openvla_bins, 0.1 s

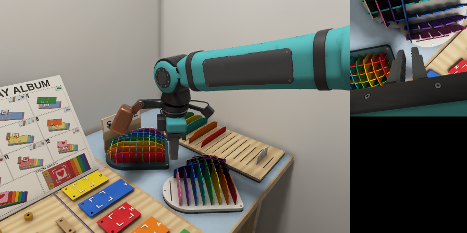R -4 100 711, -3 90 44, 10 44 -89, 12. Base. Camera 482, 3 -90 -44

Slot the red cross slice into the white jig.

135 123 138 128 115 122 28 128 128 128
